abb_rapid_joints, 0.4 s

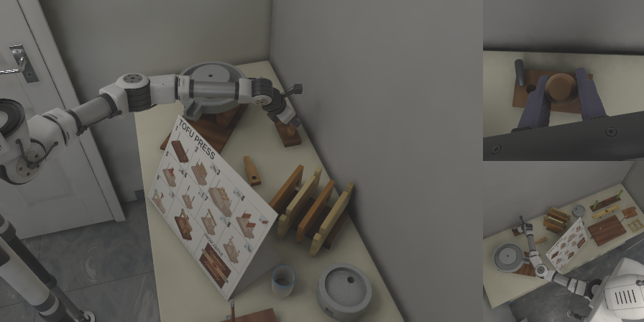R joints -18 80 89 59 120 54 -36, 1011 -170 91, 59 -14 -80, -23 -97 0, 27. Torso joints 687. Base. Camera 206 -776 1020, 45 48 -75, 73 -68 0
MoveAbsJ [-17.6,79.7,89.1,58.9,120.0,53.6,-35.5], vmax, fine, tool0;
g_MoveTo 27.3;
Set_torso [686.5];
Set_base [0.0,0.0,0.0];

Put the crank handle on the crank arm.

MoveAbsJ [-26.9,81.0,88.2,74.4,114.8,55.0,-26.1], vmax, fine, tool0;
g_MoveTo 0.3;
